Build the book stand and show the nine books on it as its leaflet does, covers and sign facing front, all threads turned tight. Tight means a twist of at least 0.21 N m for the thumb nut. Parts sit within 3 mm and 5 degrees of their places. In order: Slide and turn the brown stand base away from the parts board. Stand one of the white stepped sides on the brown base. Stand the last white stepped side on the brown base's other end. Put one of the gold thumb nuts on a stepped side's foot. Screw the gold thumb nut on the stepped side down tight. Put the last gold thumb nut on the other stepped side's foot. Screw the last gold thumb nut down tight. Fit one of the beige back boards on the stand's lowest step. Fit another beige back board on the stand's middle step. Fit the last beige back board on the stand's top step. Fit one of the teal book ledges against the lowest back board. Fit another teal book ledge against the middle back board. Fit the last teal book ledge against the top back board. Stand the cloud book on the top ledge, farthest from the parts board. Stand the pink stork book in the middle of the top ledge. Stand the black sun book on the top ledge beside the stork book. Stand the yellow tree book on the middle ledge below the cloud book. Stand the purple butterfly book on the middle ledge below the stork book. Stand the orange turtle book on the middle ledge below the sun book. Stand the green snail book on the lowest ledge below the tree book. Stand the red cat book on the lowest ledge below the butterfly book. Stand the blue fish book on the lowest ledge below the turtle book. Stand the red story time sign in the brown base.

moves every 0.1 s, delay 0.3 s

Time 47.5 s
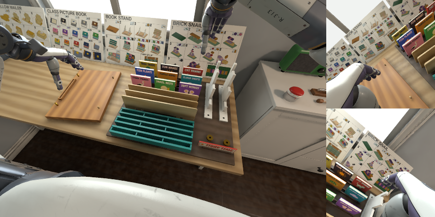C552 R537557371500600500523500597096t515488623i521606624m504606625r487607622l472604602e596536302 L413581352500600500478500403096t515512623i521394624m504394625r487393622l472396602e377588276 E514553

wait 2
R498502499499500502500
R494505498499500506500
R490508497498500511500
R487511496497499515500
R483512494495499519500
R480512491494500524500e508521498
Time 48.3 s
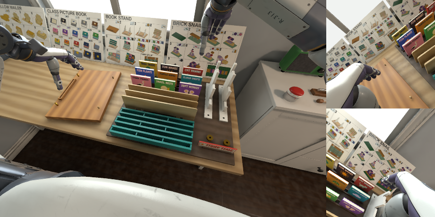C552 R536558370495600499522502597096t515488623i521606624m504606625r487607622l472604602e597537302 L413581352500600500478500403096t515512623i521394624m504394625r487393622l472396602e377588276 E514553

R477510489492502528500e511525495
R476507487491503532500e513528493
R476503486489504535500e512533492
R478496485486505539500e513538489
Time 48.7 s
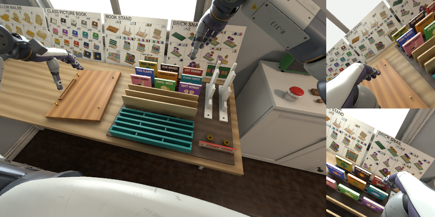C552 R527563367467594492520515597096t515488623i521606624m504606625r487607622l472604602e599545301 L413581352500600500478500403096t515512623i521394624m504394625r487393622l472396602e377588276 E514553

R483490484484506543500e514540486
R489484484481508546500e515543482
R498476485479510547500e515543478
R509471487475511549500e515544474
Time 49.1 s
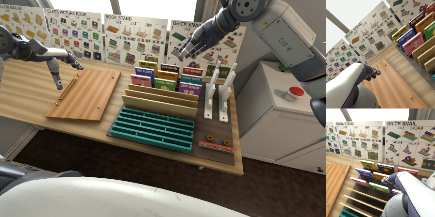C552 R516562361426565481511540591096t515488623i521606624m504606625r487607622l472604602e604557298 L413581352500600500478500403096t515512623i521394624m504394625r487393622l472396602e377588276 E514553

R522467490473511551500e514544470
R535466494471511552500e513544466
R548467497469511552500e512542462
R562471499467511554500e512540458
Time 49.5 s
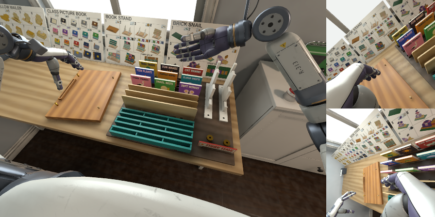C552 R516549355401500483487567573096t515488623i521606624m504606625r487607622l472604602e610574290 L413581352500600500478500403096t515512623i521394624m504394625r487393622l472396602e377588276 E514553

R573477500467510554500e511537454
R582486500467508554500e510533452
R589494499467507555500e509529449
R592504496468506554500
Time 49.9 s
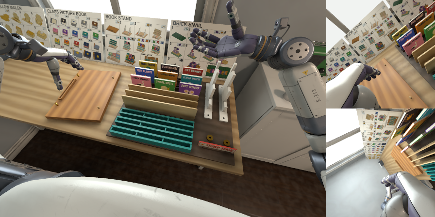C552 R537534356426434514446570547096t515488623i521606624m504606625r487607622l472604602e616590275 L413581352500600500478500403096t515512623i521394624m504394625r487393622l472396602e377588276 E514553

R591513493470505553500
R588521489471504553500
R583527485473504552500
R575532482475504550500
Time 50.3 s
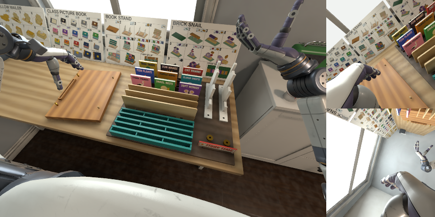C552 R574532357488417555410533529096t515488623i521606624m504606625r487607622l472604602e620601256 L413581352500600500478500403096t515512623i521394624m504394625r487393622l472396602e377588276 E514553

R566536479477504549500
R557538477478504547500
R547538476479504545500
R537538475481504543500
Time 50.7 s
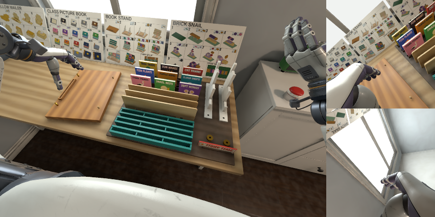C552 R609544352538455581408477531096t515488623i521606624m504606625r487607622l472604602e624605235 L413581352500600500478500403096t515512623i521394624m504394625r487393622l472396602e377588276 E514553

R528538475482504542500
R520537476483504540500
R513534477484504537500
R506532478485505535500e504483476
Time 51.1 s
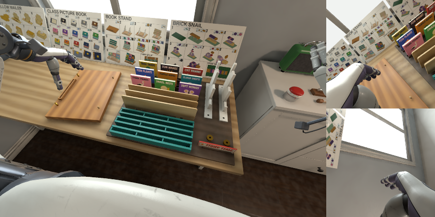C552 R628562343554510584437439547096t515488623i521606624m504606625r487607622l472604602e627601217 L413581352500600500478500403096t515512623i521394624m504394625r487393622l472396602e377588276 E514553

R502530479486505532500e505482480
R498527480487505529500e505482483
R496524482487505526500e505483486
R494521484488506524500e505483489
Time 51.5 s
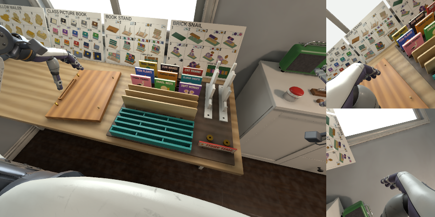C552 R632577334542553574475429565096t515488623i521606624m504606625r487607622l472604602e628595205 L413581352500600500478500403096t515512623i521394624m504394625r487393622l472396602e377588276 E514553

R494518486490506520500e504485492
R494515488492505516500e503488493
R494511490493503513500e503490495
R495509492495503510500e502493496
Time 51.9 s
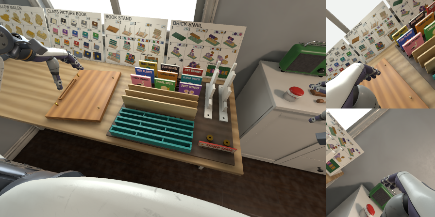C552 R629588326523576560504437578096t515488623i521606624m504606625r487607622l472604602e630588199 L413581352500600500478500403096t515512623i521394624m504394625r487393622l472396602e377588276 E514553

R497506495496502506500
hold
hold
R500500500500500500500
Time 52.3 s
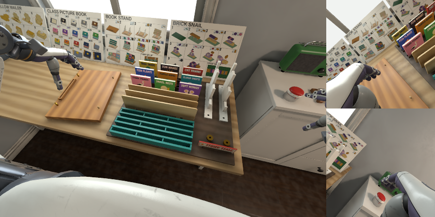C552 R627592322513584553518446582096t515488623i521606624m504606625r487607622l472604602e631584197 L413581352500600500478500403096t515512623i521394624m504394625r487393622l472396602e377588276 E514553

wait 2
R500498500 L500498500
R500493500e500492500 L500492500e500492500
R500484500e500483500 L500484500e500484500
R500476500e501476500 L500476500e500476501
R500473500e501475501 L500473500e499474502
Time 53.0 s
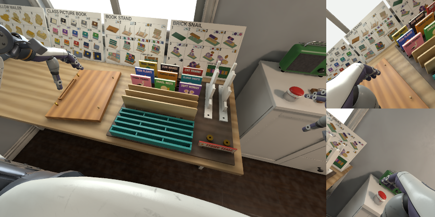C552 R627592321512585552519447583096t515488623i521606624m504606625r487607622l472604602e631583197 L413581352500600500478500403096t515512623i521394624m504394625r487393622l472396602e377588276 E514553

R500474500e501476501 L500473500e499474501
R500475500e500477500 L500476500e499476500
R500478500e500478500 L500479500e500479499
R500478500e500478500 L500478500e500478500
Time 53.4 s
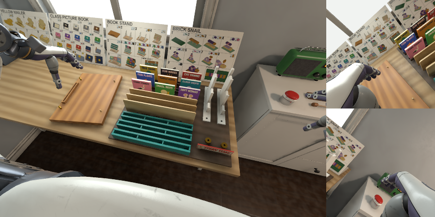C552 R627591321512585552519447583096t515488623i521606624m504606625r487607622l472604602e632584197 L413579352500600500478500403096t515512623i521394624m504394625r487393622l472396602e376588277 E514553

R500479500e500478500 L500478500e500478500
R500484500e498481499 L500484500e501483498
R500491500e498488499 L500492500e502491497
hold
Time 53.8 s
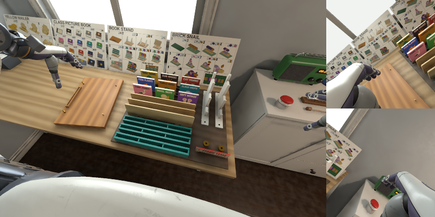C552 R627591321512585552519447583096t515488623i521606624m504606625r487607622l472604602e632583197 L413579352500600500478500403096t515512623i521394624m504394625r487393622l472396602e376587277 E514553

hold
hold
hold
hold
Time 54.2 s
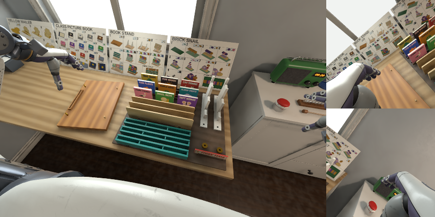C552 R627593321512585552519447583096t515488623i521606624m504606625r487607622l472604602e631583197 L413581352500600500478500403096t515512623i521394624m504394625r487393622l472396602e377588276 E514553

Lt504498501i500498499
R500500500 Lt531479502i501490496m500493499r500498499
Lt555449491i503474485m500482496r499488496l498497498
Lt553423470i505467477m500469489r497480491l494491493
Lt517414455i504473478m500469485r496469480l490483485
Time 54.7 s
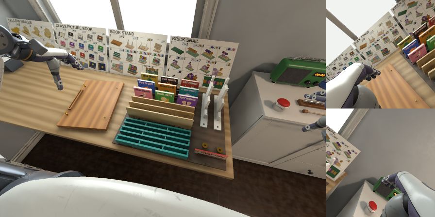C552 R627593321512585552519447583096t515488623i521606624m504606625r487607622l472604602e631583197 L413581352500600500478500403096t519510624i521394624m504393625r487393622l472396602e377588276 E514553

Lt488435462i503483483m501478486r496477483l491484485
Lt480465479i501494493m501488490r498487489l494490489
Lt489489494i500502502m500493494r499498498l498498497
Lt494503504i494521518m499514510r500507506l499498498
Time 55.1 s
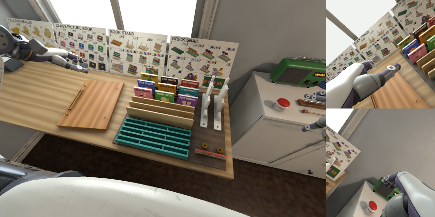C552 R627593321512585552519447583096t515488623i521606624m504606625r487607622l472604602e631583197 L413581352500600500478500403046t577420589i526360602m504358612r484364607l465384594e377588276 E514553

Lt493518511i491552527m499563520r502544520l501517511
Lt484532511i493575520m501597491r505587502l508557512
Lt473542502i497563506m503581455r507586464l515577484
Lt470539493i500532498m500539452r505549449l513556459
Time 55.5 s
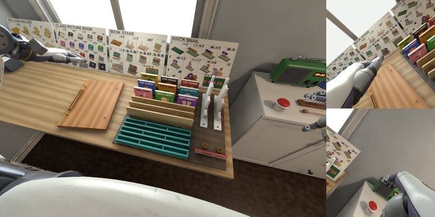C552 R627593321512585552519447583096t515488623i521606624m504606625r487607622l472604602e631583197 L413581352500600500478500403020t558402580i522373613m504361614r483364606l461381590e377588276 E514553

Lt479525494i499506499m501507476r502513465l510520461
Lt490511497i500504499m501501494l503502482
Lt498502498i500504499m500500498r500501495
L501498503t498502498i500505499l500500498
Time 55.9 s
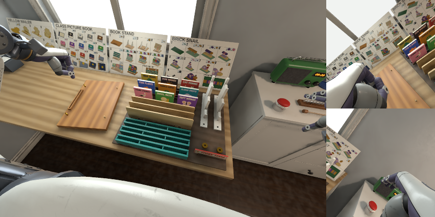C552 R627593321512585552519447583096t515488623i521606624m504606625r487607622l472604602e631583197 L413581352500600500478500403000t529449584i517448626m506456578r490459574l477461570e377588276 E514553

L504496509502502500500
L508502518504503499500
L512519526505505498500
L514535532506506498500
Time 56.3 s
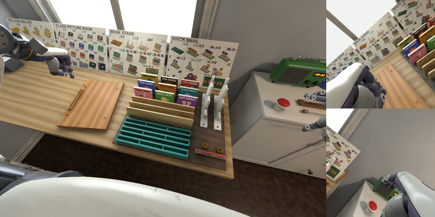C552 R627593321512585552519447583096t515488623i521606624m504606625r487607622l472604602e631583197 L413581352500600500477500403000t522455581i517452625m506456574r490460566l478461560e377587276 E514553

L515544534507506498500
L515545534507506498500
L516546534507506497500
L516545534507506497500
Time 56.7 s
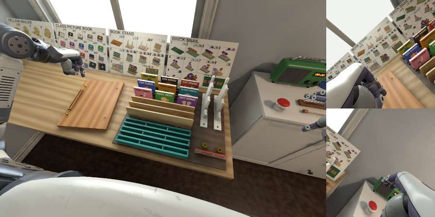C552 R627593321512585552519447583096t515488623i521606624m504606625r487607622l472604602e631583197 L418589363502600507471507405000t521456580i517452624m506456574r490460566l478461559e378589278 E514553

L516546534507506497500
L515546533507506497500
L514548532507506497500
L513548530506505498500
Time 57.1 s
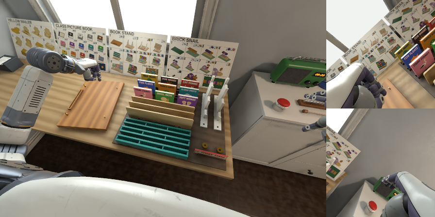C552 R627593321512585552519447583096t515488623i521606624m504606625r487607622l472604602e631583197 L424607377506599515463516408000t521456580i517452624m506456574r490460566l478461559e385598279 E514553

L512550528506504498500
L511552525505504498500
L509552520504504498500
L506546514503503498500
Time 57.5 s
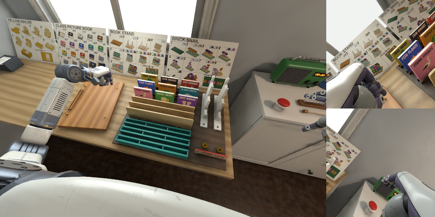C552 R627593321512585552519447583096t515488623i521606624m504606625r487607622l472604602e631583197 L429626390511597522457525413000t521456580i517452624m506456574r490460566l478461559e393606283 E514553

L504538508502501499500
L502525503
L501512501
hold
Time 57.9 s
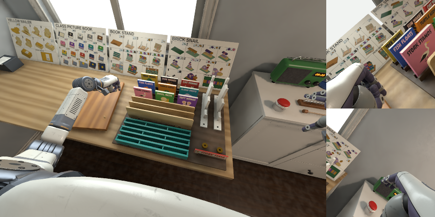C552 R627593321512585552519447583096t515488623i521606624m504606625r487607622l472604602e631583196 L432645398515595526453530417000t521456580i517452624m506456574r490460566l478461559e401612286 E514553

hold
L499509500
L498518501
L495522501501499499500
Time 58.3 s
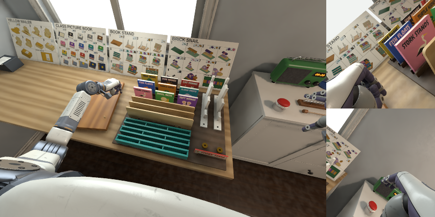C552 R627593321512585552519447583096t515488623i521606624m504606625r487607622l472604602e631583197 L433650398515595527454530417000t521456580i517452624m506456574r490460566l478461559e404614286 E514553

L492518501
L487512501500497500500
L483505502500497500500
L477500506500496500500
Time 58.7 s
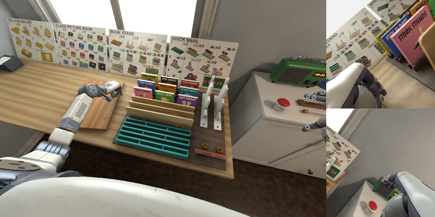C552 R627593321512585552519447583096t515488623i521606624m504606625r487607622l472604602e631583196 L432656399515595528454531417000t521456580i517452624m506456574r490460566l478461559e405615286 E514553

L471500508500495501500i500499500
L462499511500493501500i500499500
L459500511500493501500i500501500
L458500510501493501500i500505499
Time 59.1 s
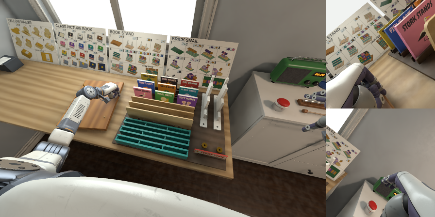C552 R627593321512585552519447583096t515488623i521606624m504606625r487607622l472604602e631583197 L426658400515595528458531415000t521456580i517450625m506456574r490460566l478461559e404615286 E514553

L458500508501493501500
L459500507500494501500
L459500506500494501500i500510497
L458499505500493501500i500511497
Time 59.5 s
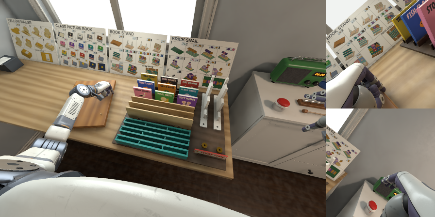C552 R627593321512585552519447583096t515488623i521606624m504606625r487607622l472604602e631583197 L413658403512595529465532412000t521456580i517443627m506456574r490460566l478461559e403612288 E514553

L458500503500493501500i501512497
L458500502500494501500i501512496
L458500501500494501500i501513496
L457500500500493501500i501513496
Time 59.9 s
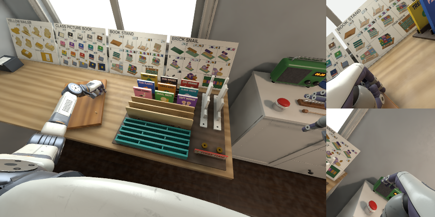C552 R627593321512585552519447583096t515488623i521606624m504606625r487607622l472604602e631583196 L400658406510595530472531409000t521456580i516444627m506456574r490460566l478461559e402610291 E514553

L458500499500493501500i502514496
L459500498500494501500i502515495
L461500497500494501500i503516494
L466500496500495501500
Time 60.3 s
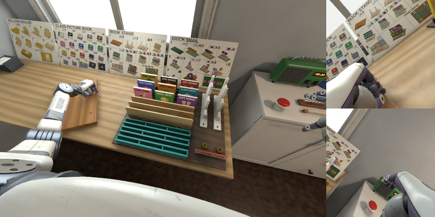C552 R627593321512585552519447583096t515488623i521606624m504606625r487607622l472604602e631583196 L387658407508595531478532408000t521456580i516447626m506456574r490460566l478461559e401606294 E514553

L474500496
L490497500
L503491503499501501500i500510495
L506476503
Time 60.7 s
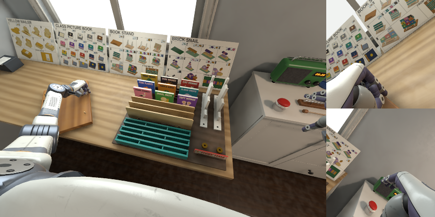C552 R627593321512585552519447583096t515488623i521606624m504606625r487607622l472604602e631583196 L375658406506595531484532406000t521456580i520456623m506456574r490460566l478461559e399603297 E514553

L505462501
L503459500i499497501
L502466500i499494503
L501481500i499494503
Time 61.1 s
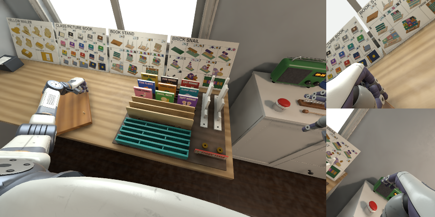C552 R627593321512585552519447583096t515488623i521606624m504606625r487607622l472604602e631583196 L375652407505595530483531406000t521457581i519463620m506456574r490460566l478461559e398601297 E514553

Li499495502
L500499500i499496501
Li500498501
hold
